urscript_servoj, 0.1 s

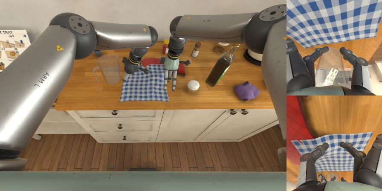R joints 100 13 -126 63 -60 25 -36, 661 -138 971, 0 7 -100, -100 0 0, 29, tips 0 -24 145, 23 103 129, 0 22 147, -23 103 129. L joints 98 -8 -131 53 -75 15 131, 655 97 972, 11 34 -93, -94 34 1, 29, tips 0 24 145, 23 -102 130, 0 -22 146, -23 -100 131. Torso joints 826. Base. Head 0 55. Camera 129 -1 1541, 57 0 -82, 0 -100 0
servoj([1.7421, 0.2263, -2.1986, 1.0982, -1.0408, 0.4426, -0.6311]) # right
rq_move(196) # right
set_thumb([0.000, -0.024, 0.145]) # right
set_index([0.023, 0.103, 0.129]) # right
set_middle([0.000, 0.022, 0.147]) # right
set_ring([-0.023, 0.103, 0.129]) # right
servoj([1.7066, -0.1418, -2.2837, 0.9233, -1.3068, 0.2649, 2.2816]) # left
rq_move(197) # left
set_thumb([0.000, 0.024, 0.145]) # left
set_index([0.023, -0.102, 0.130]) # left
set_middle([0.000, -0.022, 0.146]) # left
set_ring([-0.023, -0.100, 0.131]) # left
set_torso([0.826])
set_base([0.000, 0.000, 0.0000])
set_head([0.0016, 0.9596])

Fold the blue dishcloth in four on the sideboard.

servoj([1.7325, 0.2233, -2.1999, 1.0925, -1.0350, 0.4383, -0.6309]) # right
set_thumb([0.000, -0.025, 0.145]) # right
set_index([0.023, 0.102, 0.129]) # right
set_ring([-0.023, 0.102, 0.129]) # right
servoj([1.6952, -0.1469, -2.2884, 0.9108, -1.3013, 0.2627, 2.2786]) # left
rq_move(196) # left
set_thumb([0.000, 0.025, 0.145]) # left
set_index([0.023, -0.103, 0.129]) # left
set_middle([0.000, -0.023, 0.146]) # left
set_ring([-0.023, -0.104, 0.128]) # left
set_base([0.000, 0.000, -0.0001])
